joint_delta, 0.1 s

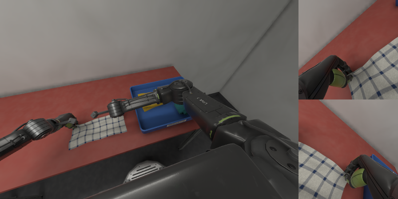R joints 69 8 -98 91 32 -79 93, 477 63 34, -1 0 -100, 100 1 -1, 0, tips 16 42 122, 21 56 124, 4 53 124, -13 52 121, -27 54 109. L joints 58 69 -85 109 37 -48 62, 471 324 36, -1 1 -100, -100 -1 1, 0, tips 16 -41 123, 21 -55 125, 4 -56 125, -12 -51 122, -28 -52 109. Torso joints 466. Base. Camera 95 -20 609, 59 -19 -78, -30 -96 0

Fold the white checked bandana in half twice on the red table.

R501499502495502502497506t500491502i500507501m500511502r500509500l499510500 L501497501494503501496504t500506500i500493500m500492500r500489500l499489501 B500500500
